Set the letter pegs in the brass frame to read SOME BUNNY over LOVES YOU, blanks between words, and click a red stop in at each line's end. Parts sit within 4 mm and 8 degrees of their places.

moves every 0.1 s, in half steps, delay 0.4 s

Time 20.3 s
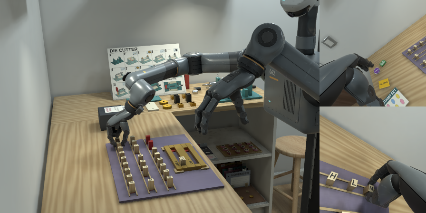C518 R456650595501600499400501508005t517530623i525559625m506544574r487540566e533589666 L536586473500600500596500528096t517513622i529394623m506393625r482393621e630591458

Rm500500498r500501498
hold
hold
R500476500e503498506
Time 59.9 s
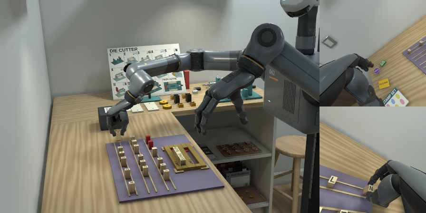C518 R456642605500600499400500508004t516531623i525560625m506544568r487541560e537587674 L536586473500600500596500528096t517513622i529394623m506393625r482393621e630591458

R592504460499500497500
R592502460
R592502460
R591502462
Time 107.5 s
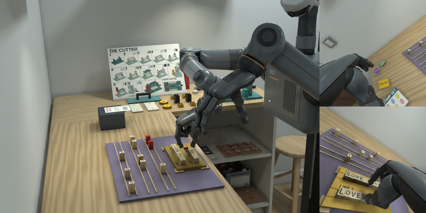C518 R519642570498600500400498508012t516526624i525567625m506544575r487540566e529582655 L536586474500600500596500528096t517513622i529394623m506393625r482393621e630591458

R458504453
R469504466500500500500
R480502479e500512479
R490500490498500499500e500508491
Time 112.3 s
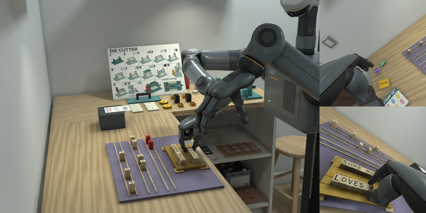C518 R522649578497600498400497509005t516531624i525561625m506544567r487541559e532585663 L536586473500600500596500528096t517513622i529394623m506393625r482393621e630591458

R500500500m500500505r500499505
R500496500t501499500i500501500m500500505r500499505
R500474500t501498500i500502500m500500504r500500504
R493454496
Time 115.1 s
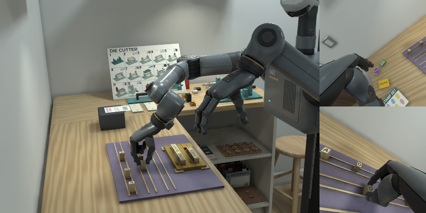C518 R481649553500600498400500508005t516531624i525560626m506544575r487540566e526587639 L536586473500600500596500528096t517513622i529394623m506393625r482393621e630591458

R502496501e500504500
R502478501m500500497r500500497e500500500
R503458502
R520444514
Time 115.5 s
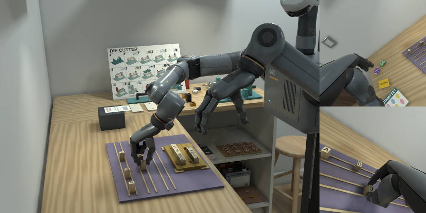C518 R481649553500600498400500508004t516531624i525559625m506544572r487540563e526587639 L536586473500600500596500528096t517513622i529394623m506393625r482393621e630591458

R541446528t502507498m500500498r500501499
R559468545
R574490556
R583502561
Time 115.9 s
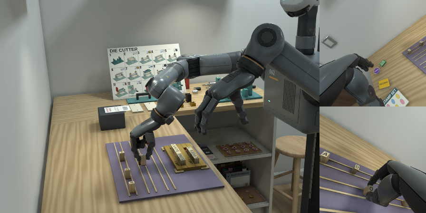C518 R482643554500600498400500508004t516531624i525559625m506544569r487540560e526586640 L536586473500600500596499528096t517513622i529394623m506393625r482393621e630591458

R584504559
R582502558
R579502555500500500500
R569504549
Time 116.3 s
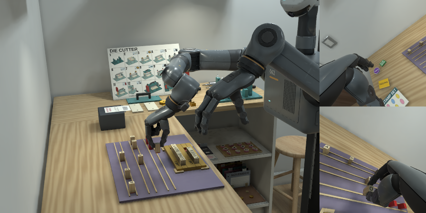C518 R496637564500600498400500508004t516531624i525559625m506544567r487541560e528582651 L536586473500600500596500528096t517513622i529394623m506393625r482393621e630591458

R556502539
R540502527
R526502519
R513502510501498498500
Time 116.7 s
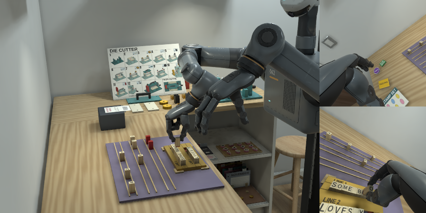C518 R513638576499600498400499508004t516531624i525559625m506544567r487541560e532580663 L536586473500600500596500528096t517513622i529394623m506393625r482393621e630591458

R505500503
hold
hold
R498518499500502500500
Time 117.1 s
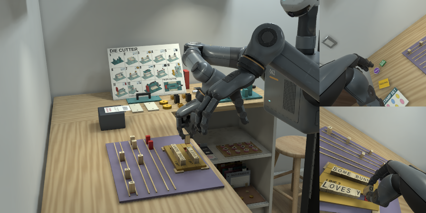C518 R521638582499600498400500508004t516531624i525559625m506544567r487541560e534579669 L536586473500600500596500528096t517513622i529394623m506393625r482393621e630591458

R497536501
R497538501500502500500
R500532500
R501526498t503507498
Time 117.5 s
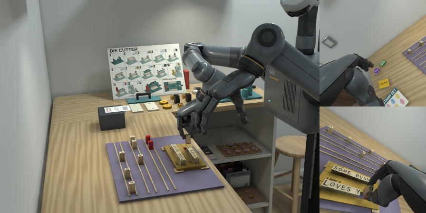C518 R521638582500600498400500507004t516531624i525559625m506544567r487541560e535579670 L536586473500600500596500528096t517513622i529394623m506393625r482393621e630591458

R502520497t502505499i499495499
R502514497t501502500i500498500
R501510498t499499500i500500499
Rt499499500i500501500
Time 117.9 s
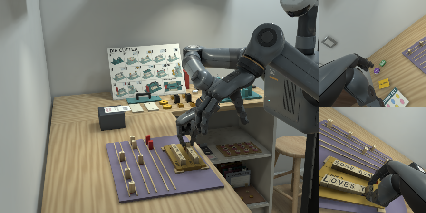C518 R521646582500600498400500508004t516531624i525559625m506544567r487541560e534582669 L536586473500600500596500528096t517513622i529394623m506393625r482393621e630591458

Rt499498500i500502500
Rt500498500i500503500
R500500500t500496500i500504500
Rt501499500m500500503r500499503
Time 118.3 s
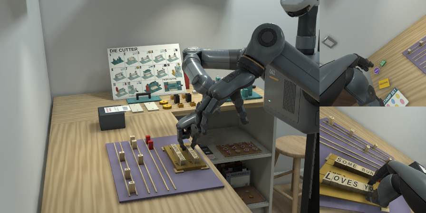C518 R521649581500600498400500508006t516530624i525560625m506544567r487541560e533584668 L536586473500600500596500528096t517513622i529394623m506393625r482393621e630591458

Ri500502500m500500506r500499505
R500496500i500501499m500500506r500499505
R500474500t500499499i500502499m500500504r500500504
R493454505m500500502
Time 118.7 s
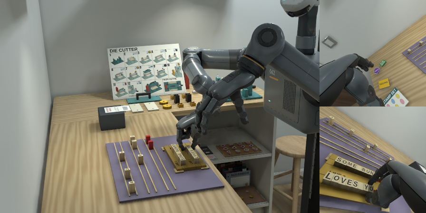C518 R521649581500600498400500508011t516527624i525564626m506544567r487541560e533584668 L536586473500600500596500528096t517513622i529394623m506393625r482393621e630591458

R463462520t500499500
R431478536m500500501
R408494551501500498500
R402502555
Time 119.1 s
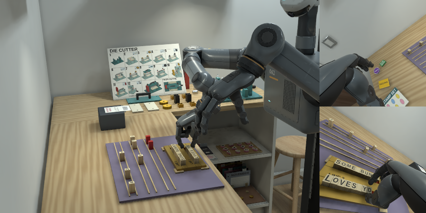C518 R521645581500600498400500508011t516527623i525566625m506544574r487540566e533583668 L536586473500600500596500528096t517513622i529394623m506393625r482393621e630591458

R400504554
R400504554
R403504553500498500500
R404504551
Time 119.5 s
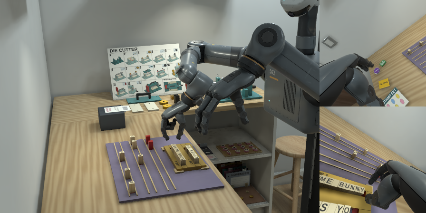C518 R505642590501600499400501508013t516526624i525567625m506544575r487540566e538579676 L536586473500600500596500528096t517513622i529394623m506393625r482393621e630591458

R415504544
R428502537500500500500
R448502526 L501500498
R467500518
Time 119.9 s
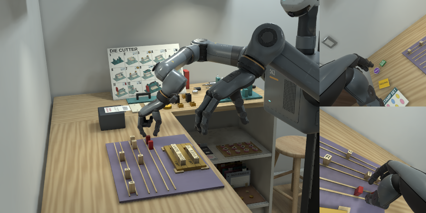C518 R483643601501600499400501508012t516526624i525567625m506544575r487540566e543578682 L536586473500600500596500528096t517513622i529394623m506393625r482393621e630591458

R483500509
hold
hold
hold
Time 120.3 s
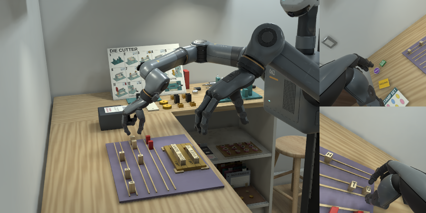C518 R469643609502600499400502507012t516526624i525567625m506544575r487540566e542579682 L536586473500600500596500528096t517513622i529394623m506393625r482393621e630591458

hold
R502500501
hold
R501500503
hold
L499500502
hold
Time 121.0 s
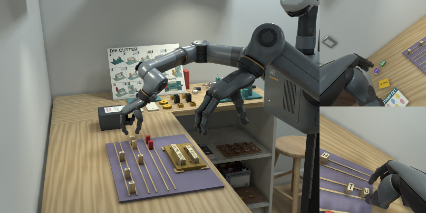C518 R468643609501600499400501507012t516526624i525567625m506544575r487540566e542579681 L536586473500600500596500528096t517513622i529394623m506393625r482393621e630591458

R501502498
R501510498502500501500
R501520498502502501500t501503500i500498500
R499524497t501506500i500496500 L501498498
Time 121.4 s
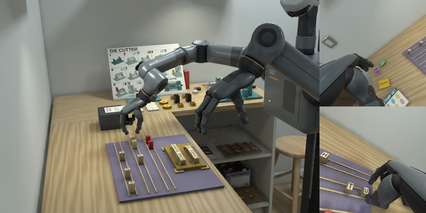C518 R468643610501600499400501507012t516526624i525567625m506544575r487540566e543579682 L536586473500600500596500528096t517513622i529394623m506393625r482393621e630591458

R499520497
R501514498t500505500i500496500
R500508500t500505500i500496500
R501504503t500500499i500499500
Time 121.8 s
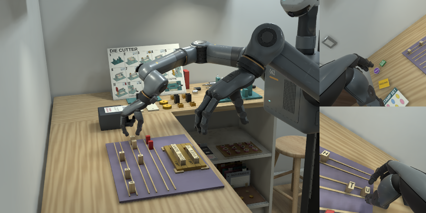C518 R468646609501600499400501508012t516527624i525566625m506544575r487540566e542580681 L536586473500600500596500528096t517513622i529394623m506393625r482393621e630591458

R502502501t501504499i500497499m500500499r500500499
Rt501505498i500495498m500500497r500500497
Rt501506499
R500494500m500500497r500500497
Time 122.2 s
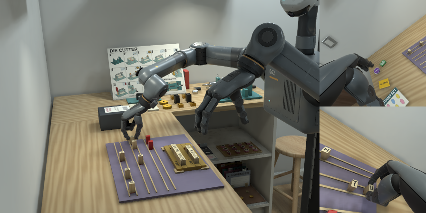C518 R468649609501600499400501508004t517532624i525562625m506544575r487540566e542581681 L536586473500600500596500528096t517513622i529394623m506393625r482393621e630591458

R500474500m500500497r500500497
R505452496m500500497
R531444486m500500497r500501498 L502500501
R561450475502498501500
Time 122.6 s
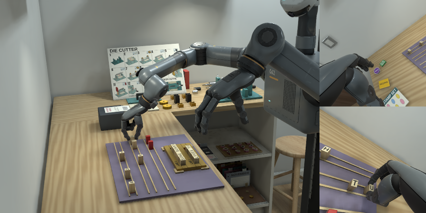C518 R468649609501600499400501508003t517533623i525562625m506544572r487541564e542581681 L536586473500600500596500528096t517513622i529394623m506393625r482393621e630591458

R584472463501498503500
R596492456
R601500452
R601502452500498500500
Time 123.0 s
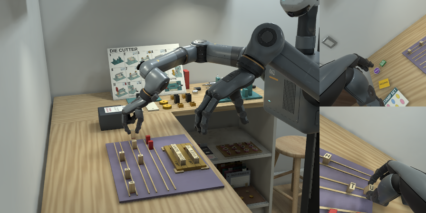C518 R471641608501600499400501508003t517533624i525562625m506544568r487541561e543578682 L536586473500600500596500528096t517513622i529394623m506393625r482393621e630591458

R601502452
R599502455499500502500
R587502460
R574502467500498500500
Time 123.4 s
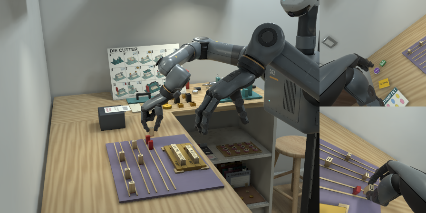C518 R491637599499600499400499507003t517533624i525562625m506544568r487542560e543576682 L536586473500600500596500528096t517513622i529394623m506393625r482393621e630591458

R555502476
R537502484500500500500
R517500491 L499500502
hold
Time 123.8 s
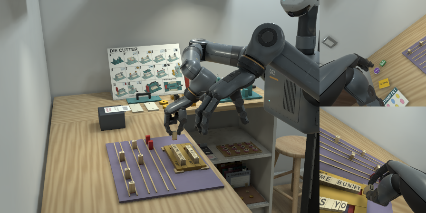C518 R512637589497600499400497507003t517533624i525562625m506544568r487542560e539577677 L536586473500600500596500528096t517513622i529394623m506393625r482393621e630591458

hold
hold
hold
hold
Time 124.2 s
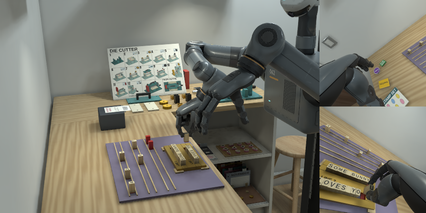C518 R521638585497600499400497506003t517533624i525562625m506544568r487542560e536578673 L536586473500600500596500528096t517513622i529394623m506393625r482393621e630591458

L501500498
hold
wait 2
R501518498502498501500
R503534499501498503500
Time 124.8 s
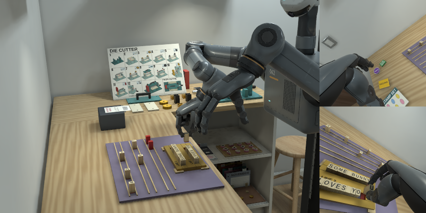C518 R521638585497600499400497506003t517533624i525562625m506544568r487542560e536578673 L536586473500600500596500528096t517513622i529394623m506393625r482393621e630591458

R503538499
R501534498
R501526498
R501522498t501503499i500496499
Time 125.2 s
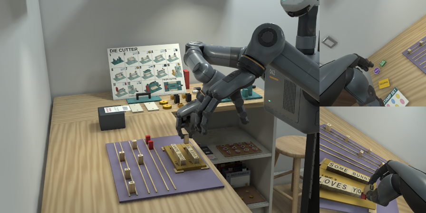C518 R521640585497600500400497505003t517533624i525562625m506544568r487542560e536579672 L536586473500600500596500528096t517513622i529394623m506393625r482393621e630591458

R501516498t500501500i500499500
R499510497t500499500i500501500
Rt500499500i500501500
R500502500t500498500i500502500
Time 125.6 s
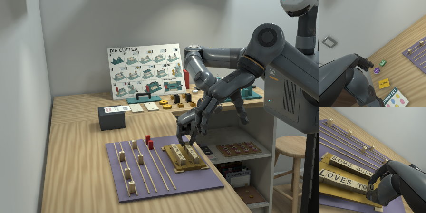C518 R521647585496600499400496505003t517533624i525562625m506544568r487542560e535583671 L536586473500600500596500528096t517513622i529394623m506393625r482393621e630591458

Ri500502500
hold
Rt500497500i500499500m500500503r500499503
Ri500499500m500500505r500499505
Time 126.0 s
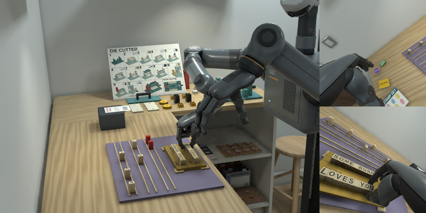C518 R521649584496600499400496505005t516532624i525563625m506544568r487542560e535584671 L536586473500600500596500528096t517513622i529394623m506393625r482393621e630591458

R500496500t500497500i500501500m500500506r500499505
R500476500t500497500i500503500
R495456504r500500502
R468460523m500500501
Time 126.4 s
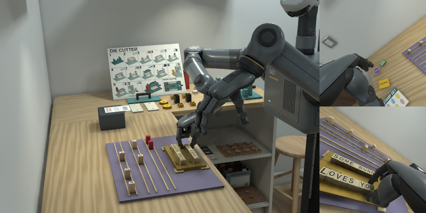C518 R521649584496600499400496505008t516529624i525564625m506544569r487541562e535584671 L536586473500600500596500528096t517513622i529394623m506393625r482393621e630591458

R438478543501500498500t501500500
R417492556500500496500 L498498503
R412502561
R410506561499502497500
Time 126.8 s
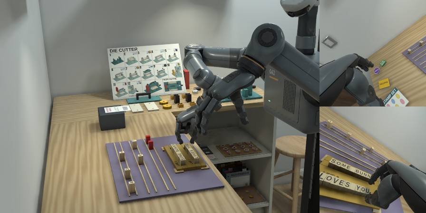C518 R520643585496600499400496505013t516526624i525566625m506544574r487540566e535581671 L536586473500600500596500528096t517513622i529394623m506393625r482393621e630591458

R413504559
R423504550501502498500 L504500498
R435502541 L503500499
R454502532499500497500
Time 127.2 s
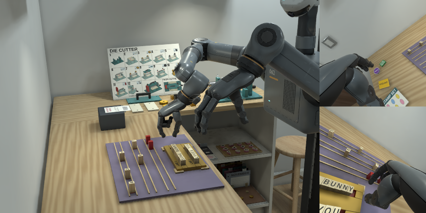C518 R502642597499600499400499506013t517526624i525567625m506543575r487540567e543577682 L536586474500600500596500528096t517513622i529394623m506393625r482393621e630591458

R470502520
R485500510
R496500502
hold
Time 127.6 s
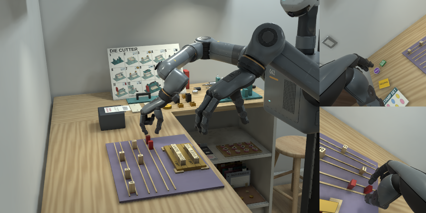C518 R486643607500600500400500507013t517526624i525567625m506543575r487540567e547576686 L536586473500600500596500528096t517513622i529394623m506393625r482393621e630591458

hold
hold
R503510499500502500500
R504520498t500504500i500498500
R503524499500502500500t500506500i500496500
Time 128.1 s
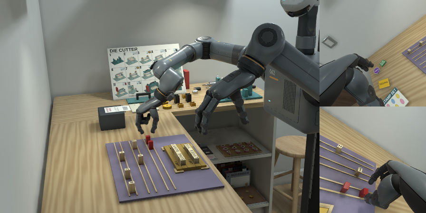C518 R483643609501600499400501507013t517526624i525567625m506543575r487540567e548576687 L536586473500600500596500528096t517513622i529394623m506393625r482393621e630591458

R500522500i500496500
R502516501t500505500i500495500 L499500502
R502508501t500505500i500495500
Rt500501500i500499500
